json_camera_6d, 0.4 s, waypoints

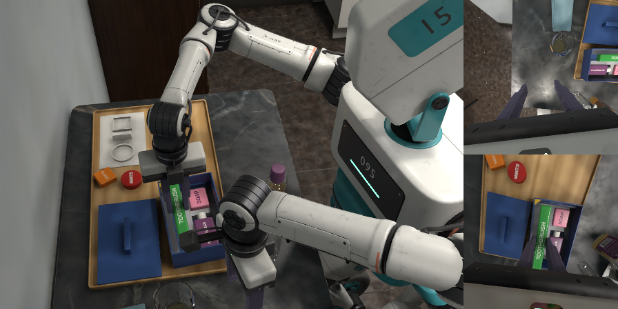R -119 110 1183, 0 67 74, 97 -18 16, 25. L 19 242 931, 0 68 74, -38 -68 62, 70. Base. Camera 1047, 0 -67 -74
{"right": {"position": [-0.119, 0.110, 1.183], "rotation": [-0.239, -0.717, 0.655, 0.971, -0.175, 0.162], "gripper": 0.025}, "left": {"position": [0.019, 0.242, 0.931], "rotation": [-0.924, 0.279, -0.260, -0.381, -0.682, 0.624], "gripper": 0.070}, "base": [0.000, 0.000, 0.000]}

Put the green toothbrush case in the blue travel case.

{"right": {"position": [-0.120, 0.138, 1.216], "rotation": [-0.239, -0.717, 0.654, 0.971, -0.176, 0.161], "gripper": 0.000}, "left": {"position": [0.019, 0.242, 0.931], "rotation": [-0.924, 0.280, -0.259, -0.382, -0.683, 0.623], "gripper": 0.070}, "base": [0.000, 0.000, 0.000]}
